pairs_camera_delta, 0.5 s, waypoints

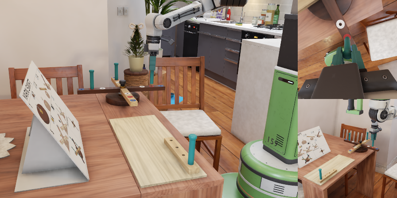R 17 -159 1464, -5 95 31, -5 -32 95, 22. Base. Camera 485, 2 -95 -32

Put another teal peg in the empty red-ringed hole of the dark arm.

position x=+3 y=+20 z=+8 rotation rx=-0.9 ry=-0.8 rz=+2.2 grip=-9 | base forward=+0 left=+0 turn_left=+0.0
